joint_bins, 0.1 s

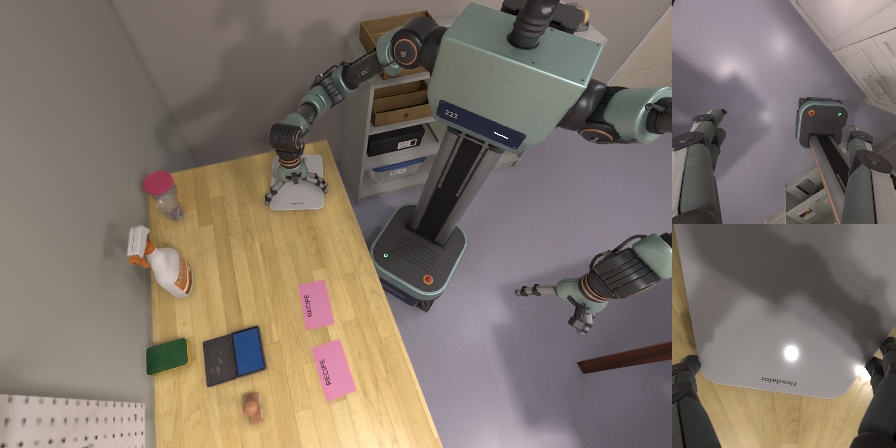R joints 4 47 111 -126 101 56, 438 -385 12, 9 10 -99, -78 63 -1, 126, tips 0 -93 133, 12 99 131, -12 92 135. L joints -29 137 122 -64 41 -57, 411 361 109, 0 0 -100, 0 -100 0, 126, tips 0 75 145, 12 -74 147, -12 -74 147. Torso joints 744. Camera 882 46 907, -42 -26 -87, -55 84 1

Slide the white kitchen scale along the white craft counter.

128 128 128 128 128 128 255 128 118 124 128 132 126 128 135 125 128 128 128 128 128 128 255 128 128 128 128 128 128 128 128 128 128
